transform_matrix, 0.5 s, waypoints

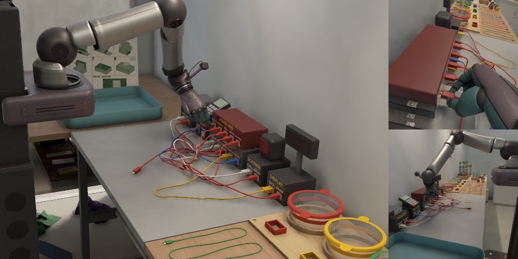R 594 86 98, 43 -4 -90, -14 -99 -3, 0, tips 13 38 123, 16 59 126, 7 45 62, -10 42 56, -22 42 51. Base. Camera -267 -1593 799, 41 84 -36, 91 -42 4
matrix: 0.893 -0.144 0.426 0.594 -0.142 -0.989 -0.037 0.086 0.426 -0.027 -0.904 0.098; gripper: 0.000; thumb: 0.013 0.038 0.123; index: 0.016 0.059 0.126; middle: 0.007 0.045 0.062; ring: -0.010 0.042 0.056; little: -0.022 0.042 0.051
base: 0.000 0.000 0.000

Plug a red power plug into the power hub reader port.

matrix: 0.904 -0.169 0.394 0.603 -0.167 -0.985 -0.040 0.087 0.395 -0.030 -0.918 0.099; thumb: 0.019 0.071 0.107; index: 0.024 0.023 0.107
